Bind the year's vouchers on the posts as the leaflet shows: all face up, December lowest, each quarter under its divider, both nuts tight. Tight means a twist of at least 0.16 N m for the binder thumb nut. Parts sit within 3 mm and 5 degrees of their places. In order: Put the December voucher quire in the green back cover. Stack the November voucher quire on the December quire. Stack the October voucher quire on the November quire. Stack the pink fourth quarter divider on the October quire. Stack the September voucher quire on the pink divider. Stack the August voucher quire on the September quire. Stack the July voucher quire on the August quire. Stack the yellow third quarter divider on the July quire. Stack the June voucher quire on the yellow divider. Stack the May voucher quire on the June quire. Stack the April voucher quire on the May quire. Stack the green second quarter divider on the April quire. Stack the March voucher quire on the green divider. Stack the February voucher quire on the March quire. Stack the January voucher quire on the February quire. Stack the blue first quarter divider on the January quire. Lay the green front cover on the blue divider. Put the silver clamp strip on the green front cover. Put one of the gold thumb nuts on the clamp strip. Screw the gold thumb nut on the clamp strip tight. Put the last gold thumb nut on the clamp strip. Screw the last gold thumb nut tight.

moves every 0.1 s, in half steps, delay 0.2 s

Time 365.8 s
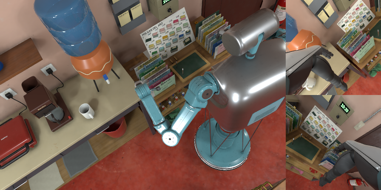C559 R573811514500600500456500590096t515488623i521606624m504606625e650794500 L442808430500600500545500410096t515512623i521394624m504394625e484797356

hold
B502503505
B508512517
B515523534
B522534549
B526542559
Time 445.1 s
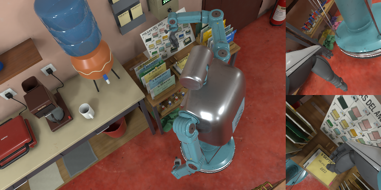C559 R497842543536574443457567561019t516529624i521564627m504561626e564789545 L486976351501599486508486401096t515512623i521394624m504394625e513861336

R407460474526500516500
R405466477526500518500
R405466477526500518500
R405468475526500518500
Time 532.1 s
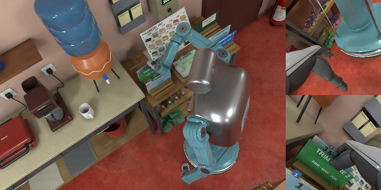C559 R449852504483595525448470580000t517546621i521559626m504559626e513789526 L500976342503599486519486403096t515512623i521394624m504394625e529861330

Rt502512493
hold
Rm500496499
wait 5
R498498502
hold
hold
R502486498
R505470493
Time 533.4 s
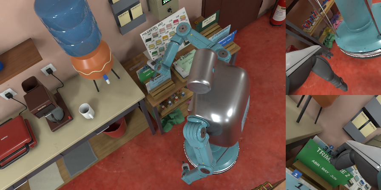C559 R449852504483595525448470579000t518551618i521561627m504561627e513789526 L500976342502599486519486403096t515512623i521394624m504394625e529861330

R505450491e504468500
R502438498e508460501
R493426513491500495500e523456512
R486422525483500488500e534460519
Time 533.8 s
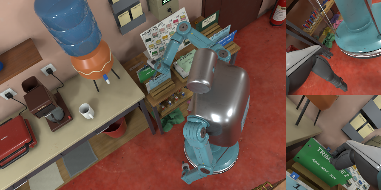C559 R450847503483595526448469580000t518551618i521562627m504562627e513786526 L500976342503599486519486403096t515512623i521394624m504394625e529861330

R481424538474500482500e536466519
R478430544470500479500t501507496e529472513
R476434548468500479500e523472508
R478438548468500479500
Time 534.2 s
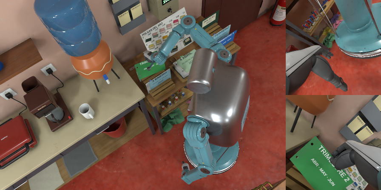C559 R448831507490598515446482582000t518553617i521562627m504561627e519777529 L500976342502599486519486403096t515512623i521394624m504394625e529861330

R490448547468500481500t500506497
R506462546468500481500
R532480543468500479500
R556500541470500479500
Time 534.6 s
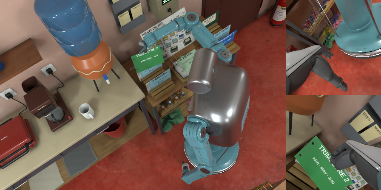C559 R444818516506599491445511583000t518553617i521563627m504561626e522773530 L500976342503599486519486403096t515512623i521394624m504394625e529861330

R578520539470500479500
R590532536470500481500
R593536534470500481500
R593536532470500479500
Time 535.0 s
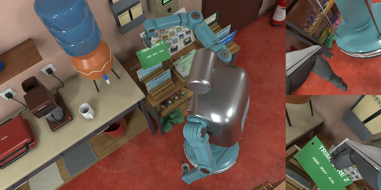C559 R456817524521592468449538577000t518553617i521563627m504561626e530776535 L500976342503599486519486403096t515512623i521394624m504394625e529861330

R593536532470500479500
R595538533470500479500e560520519
R593540534470498481500
R591542534470498483500
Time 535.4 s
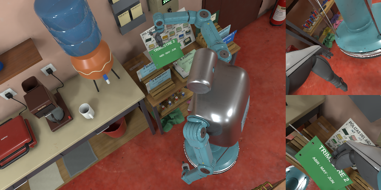C559 R476824530533579449456561566000t518553617i521563627m504561626e544782541 L500976342503599486519486403096t515512623i521394624m504394625e529861330

R588554534470498485500
R581564533469496489500
R571574532469494493500
R561580531472494497500
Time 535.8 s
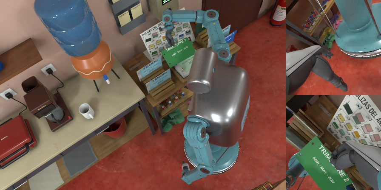C559 R496833537543561434464579550000t518553617i521563627m504561626e556788544 L500976342503599486519486403096t515512623i521394624m504394625e529861330

R547582526478494498500
R534574517484496499500
R517556508492498501500
R506536503
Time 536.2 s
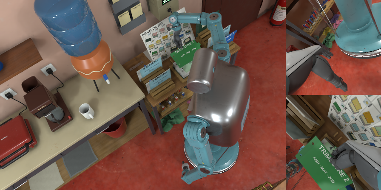C559 R510849543547545424465589531000t518553617i521563627m504561626e562795544 L500976342503599486519486403096t515512623i521394624m504394625e529861330

R500518500500500500500
hold
hold
hold
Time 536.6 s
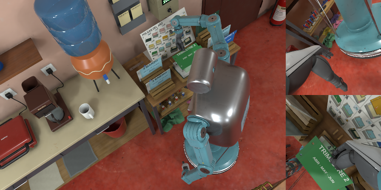C559 R512858544548542423465590527000t518553617i521563627m504561626e561798544 L500976342503599486519486403096t515512623i521394624m504394625e529861330

R500504500502498502500
R500510500502496502500
R500516500502492502500
R498520498502492502500
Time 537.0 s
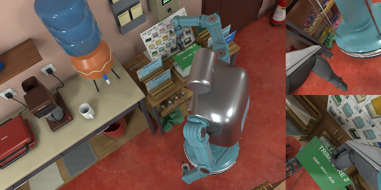C559 R512858543548543423464589527000t518553617i521563627m504561626e561798544 L500976342503599486519486403096t515512623i521394624m504394625e529861330

R498522498502494502500
R500522500502496502500
R500520500
R502520500
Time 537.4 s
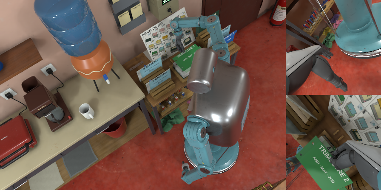C559 R512862543551544427462588527000t518553617i521563627m504561626e560799544 L500976342503599486519486403096t515512623i521394624m504394625e529861330

R500520500
R500520500e492500501
R500520500
R500518500
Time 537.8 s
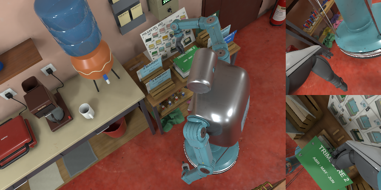C559 R512867543552545427461588527000t518553617i521563627m504561626e559800544 L500976342503599486519486403096t515512623i521394624m504394625e529861330

R500516500
R500512500
R500506500
hold
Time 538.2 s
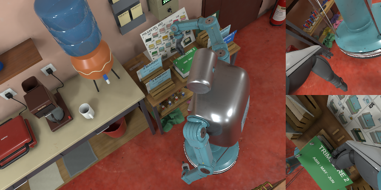C559 R512871543552545427461588527000t518553617i521563627m504561626e558801544 L500976342503599486519486403096t515512623i521394624m504394625e529861330

hold
Rt500494501i500499500m500499500
Ri500499500m500499500
Rt501493502i500499500m500499500
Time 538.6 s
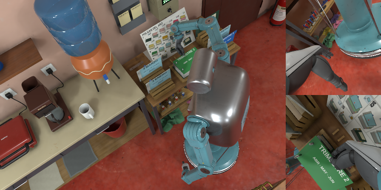C559 R512871543552545427461588527000t518553617i521563627m504561626e557801543 L500976342503599486519486403096t515512623i521394624m504394625e529861330

Rt500491503
Rt499492502i500501500m500501500
Rt498493501
Rt498494501
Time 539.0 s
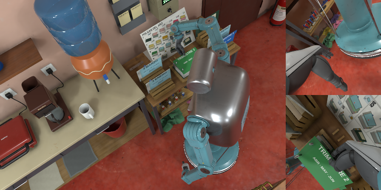C559 R512871543552545427461588527002t519545619i521563627m504560627e557801544 L500976342503599486519486403096t515512623i521394624m504394625e529861330

hold
Rm500499500
Rt499499500
hold
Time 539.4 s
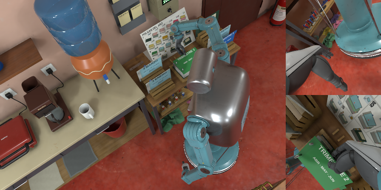C559 R512871543552545427461588527011t517536621i522564627m504561627e557801543 L500976342503599486519486403096t515512623i521394624m504394625e529861330

hold
R496500504502500502500
R493502511506500503500
R491502515509500505500
R489496515511500507500
R490468517517500510500
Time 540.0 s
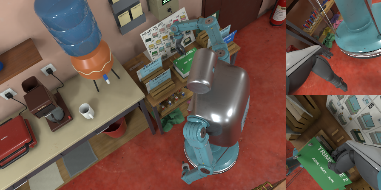C559 R512872545551547428460587529012t516536621i522564627m504561627e557801543 L500976342503599486519486403096t515512623i521394624m504394625e529861330

R487436513523500514500
R482412500525506512500t499498501
R477402486523512506500t499496502
R466402477520514502500t499496502
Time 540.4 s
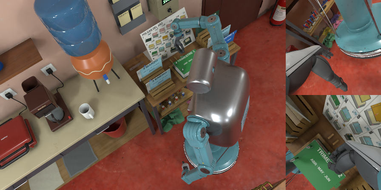C559 R509866548547559435454580539011t516536621i522564627m504560627e562798544 L500976342502599486519486403096t515512623i521394624m504394625e529861330

R455408472520514502500t499496502
R441420467522512504500e472470501
R429434466525508508500t500498501
R416446466525506514500
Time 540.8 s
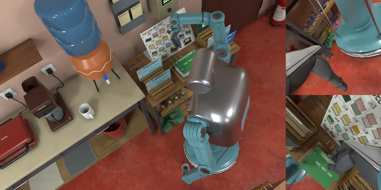C559 R502846544539571442456570556016t515531623i522564627m504560627e565792544 L500976342502599486519486403096t515512623i521394624m504394625e529861330

R410458464526504516500
R406464464528502518500
R404468463528500520500
R404468465528498520500
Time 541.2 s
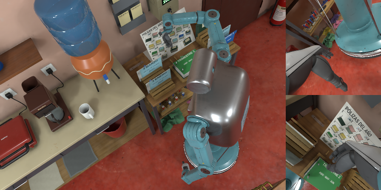C559 R484834538530584455454554570018t515529624i522564627m504560627e555786543 L500976342503599486519486403096t515512623i521394624m504394625e530861330

R406470464528500520500
R406472462528500520500e429474472
R410474460528500520500
R420478455530500521500
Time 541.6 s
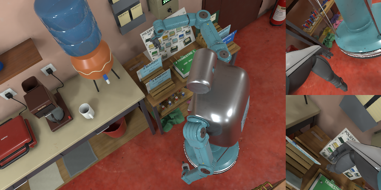C559 R463828531518595474448532579018t515529624i522564627m504560627e539782540 L500976342503599486519486403096t515512623i521394624m504394625e530861330

R435488450532500523500
R461502445532500523500
R483512445532500521500
R498516454526500518500
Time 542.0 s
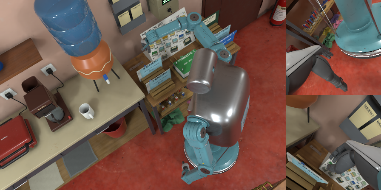C559 R446823522503600496445505583018t515529624i522564627m504560627e526778533 L500976342503599486519486403096t515512623i521394624m504394625e529861330

R503516464517500512500e485496489
R504510480509500505500e491494493
R501502494504500502500e498498498
hold
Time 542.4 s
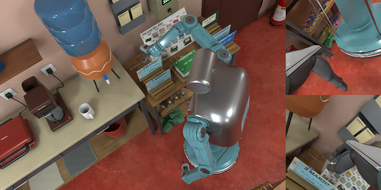C559 R443826513490598514446482582018t515529624i522564627m504560627e520778530 L500976342503599486519486403096t515512623i521394624m504394625e530861330

hold
R502518498504500502500t501503500i500494498m500497498
R506536495507500505500t501505500
R505544493509500505500t500505500
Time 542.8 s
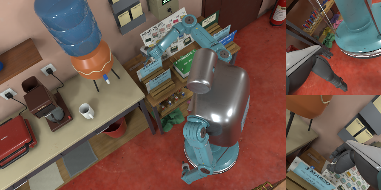C559 R443826512489598516446480582018t515529624i522564627m504560627e520778530 L500976342503599486519486403096t515512623i521394624m504394625e529861330

R505544493509500505500t500502500
R503542492509500505500t500503499i499496499m500499500
R503540494509500505500t500502500i500499500m500500501
R502534498t500503500i500499500m500499500
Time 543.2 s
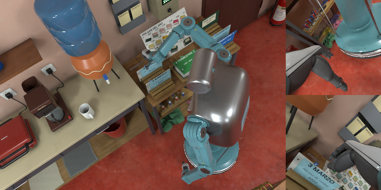C559 R444834511485596522447474581009t515534624i522558625m504558625e518782529 L500976342503599486519486403096t515512623i521394624m504394625e529861330

R502530500502500502500t501507498i500496499m501498499e496512498
R500528500t500500501i500501500m500501500e498508500
R500526498t499498501e496510498
R500522500t499497501e498510500
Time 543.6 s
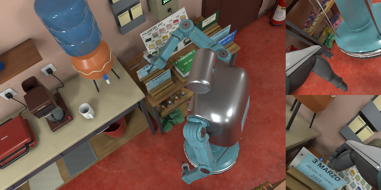C559 R445842511483595526448469579003t516538624i521555625m504556625e516786529 L500976342503599486519486403096t515512623i521394624m504394625e529861330

R500518500e498508498
R500516500
R500516500
R502516498
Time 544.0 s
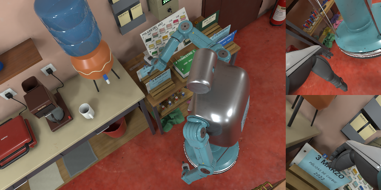C559 R445847511483595526448469579006t515536624i521557625m504558625e516788528 L500976342503599486519486403096t515512623i521394624m504394625e529861330

R504514496
hold
hold
hold
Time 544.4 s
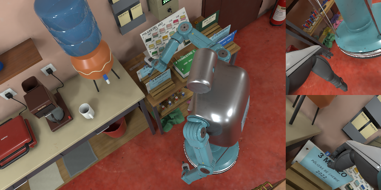C559 R445850510483595526448469579007t515536624i521558625m504558625e515790528 L500976342503599486519486403096t515512623i521394624m504394625e529861330

Rt504519493
Rt504520492
Rt504520491
R500500500t503519490
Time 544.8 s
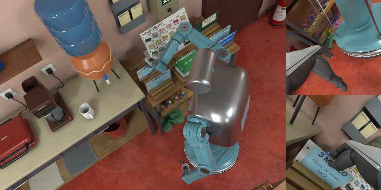C559 R445850510483595526448469579001t516543622i521559625m504559626e515790528 L500976342503599486519486403096t515512623i521394624m504394625e529861330

Rt503519489
Rt503519489
Rt503519488
hold
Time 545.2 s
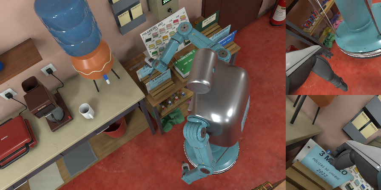C559 R445851510483595526448469579000t518549620i522563626m503563627e515791528 L500976342502599486519486403096t515512623i521394624m504394625e529861330

hold
R502486498
R503472494
R503452494
R502438496
R497428506493500495500e515458507
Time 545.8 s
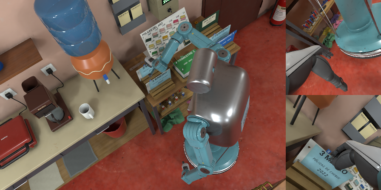C559 R446848509483595526448469579000t518552618i522565627m503565628e515790528 L500976342503599486519486403096t515512623i521394624m504394625e529861330

R490424519485500489500e523452510
R483426534478500484500
R480432544472500480500
R476436546470500481500
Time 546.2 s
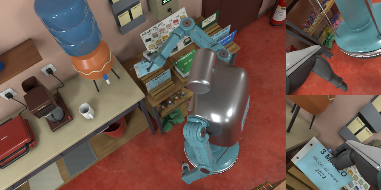C559 R445834510486597521447475581000t519554616i522567627m503564627e518782529 L500976342503599486519486403096t515512623i521394624m504394625e529861330

R478438546470500481500
R486444543470500481500
R498454542468500481500
R520470538470500481500
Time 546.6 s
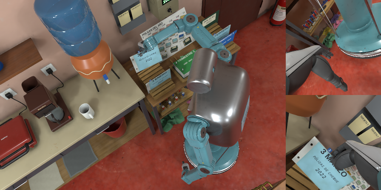C559 R441820519501600500445500583000t519554616i522567627m503564627e521776530 L500976342503599486519486403096t515512623i521394624m504394625e529861330

R539486535470500481500
R565508530472500480500
R583524527472500480500e555514535
R593532524472500480500
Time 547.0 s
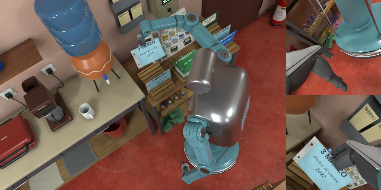C559 R445813526515596477447527580000t519554616i522567627m503564627e522775530 L500976342503599486519486403096t515512623i521394624m504394625e529861330

R593532524472500480500
R592532522472500480500
R592534522472500480500
R594534521472500482500
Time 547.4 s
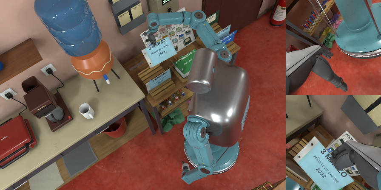C559 R464819531527587458452550572000t519555616i522567627m503564627e535779538 L500976342502599486519486403096t515512623i521394624m504394625e529861330

R592536522472500482500
R591540524472498480500
R587546524472498482500
R581556525473496486500
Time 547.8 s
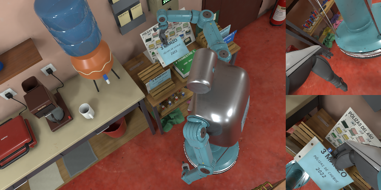C559 R485826534537572442460569560000t519555616i522567627m503564627e548786543 L500976342502599486519486403096t515512623i521394624m504394625e529861330

R573568525471494491500e539522504
R563578526471492495500
R553582527474492498500
R540578522480492500500
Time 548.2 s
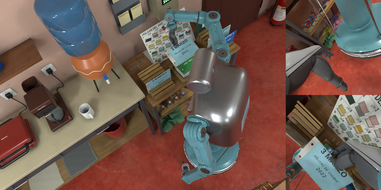C559 R502837539546554430466584543000t519555616i522567627m503564627e559791544 L500976342502599486519486403096t515512623i521394624m504394625e529861330

R528570516486494499500
R515554507
R504534502498500500500
R500516500
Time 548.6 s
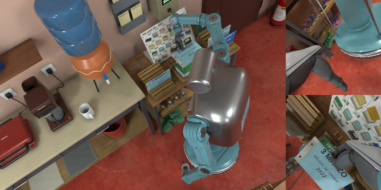C559 R512853543550542425465590527000t519555616i522567627m503564627e561797544 L500976342503599486519486403096t515512623i521394624m504394625e529861330

hold
hold
hold
R500504498502500502500
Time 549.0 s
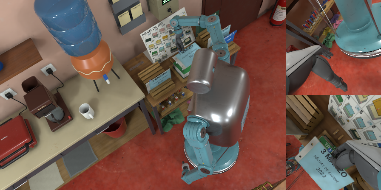C559 R512858544550542424464590526000t519555616i522567627m503564627e560799544 L500976342503599486519486403096t515512623i521394624m504394625e529861330

R500510498504500502500
R502514496506500501500
R502516496506502503500
R500518498506502503500
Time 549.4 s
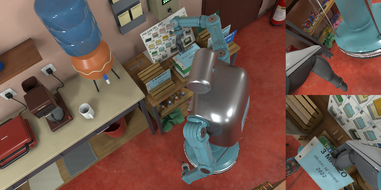C559 R512859543550544425464589528000t519555616i522567627m503564627e561799544 L500976342503599486519486403096t515512623i521394624m504394625e529861330

R500518500
R500518500
R500518500
R500518500
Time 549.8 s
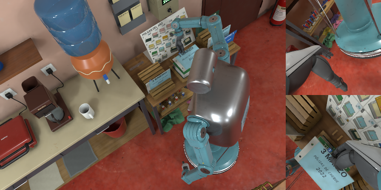C559 R512863543548547426462587531000t519555616i522567627m503564627e562799544 L500976342503599486519486403096t515512623i521394624m504394625e529861330

R500518500
R500518500
R500518500
R500514500
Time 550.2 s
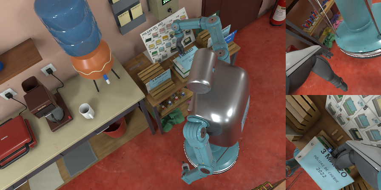C559 R512867543548547426462587531000t519555616i522567627m503564627e561800544 L500976342503599486519486403096t515512623i521394624m504394625e529861330

R500510500
R500506500
hold
hold
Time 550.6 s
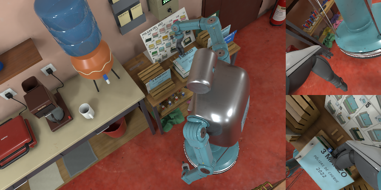C559 R512870543548547426462587531000t519555616i522567627m503564627e561802544 L500976342503599486519486403096t515512623i521394624m504394625e529861330

hold
Rt499491502i500499500m500499500
Rt500491501i500499500m500499500
Rt500491501i500499500m500499500
Rt499490502i500501500m500500499
